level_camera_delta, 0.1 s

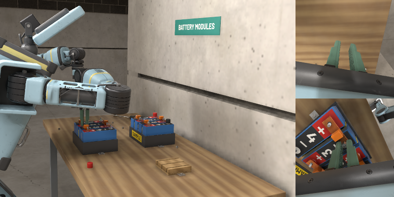R -270 373 1459, 0 100 1, -100 0 -5, 10. L -392 299 1904, 0 100 0, -14 0 99, 20. Base. Camera 495, 0 17 98, 100 -3 0

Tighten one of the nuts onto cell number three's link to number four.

R501500500500500500490 L500500500 B500500500
